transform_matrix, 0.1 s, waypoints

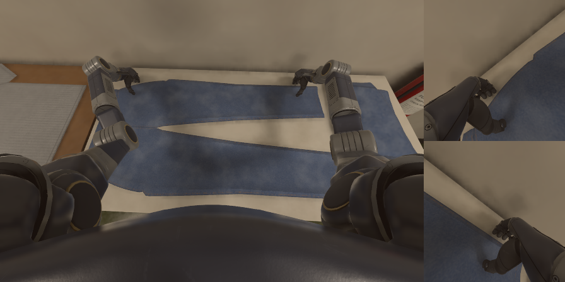R 659 -424 836, 0 0 -100, 100 -5 0, 63, tips 15 8 124, 21 86 126, 4 86 125, -12 86 122, -27 88 110. L 670 386 835, 0 0 -100, -100 5 0, 63, tips 15 -8 124, 21 -86 126, 4 -86 125, -12 -86 122, -27 -88 110. Base. Head 0 66. Camera 94 0 1458, 40 0 -91, 0 -100 0
right matrix: 0.050 0.999 0.001 0.659 0.999 -0.050 0.001 -0.424 0.001 0.001 -1.000 0.836; gripper: 0.063; thumb: 0.015 0.008 0.124; index: 0.021 0.086 0.126; middle: 0.004 0.086 0.125; ring: -0.012 0.086 0.122; little: -0.027 0.088 0.110
left matrix: -0.047 -0.999 0.000 0.670 -0.999 0.047 0.002 0.386 -0.002 0.000 -1.000 0.835; gripper: 0.063; thumb: 0.015 -0.008 0.124; index: 0.021 -0.086 0.126; middle: 0.004 -0.086 0.125; ring: -0.012 -0.086 0.122; little: -0.027 -0.088 0.110
base: 0.000 0.000 0.000
head: 0.000 1.152

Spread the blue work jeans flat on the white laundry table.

right matrix: 0.042 0.999 0.002 0.657 0.999 -0.042 0.002 -0.424 0.002 0.002 -1.000 0.832; gripper: 0.062; thumb: 0.015 0.008 0.125
left matrix: -0.047 -0.999 0.001 0.670 -0.999 0.047 0.002 0.386 -0.002 -0.001 -1.000 0.832; thumb: 0.015 -0.009 0.125; middle: 0.004 -0.085 0.125
base: 0.001 -0.001 0.000
head: -0.005 1.140
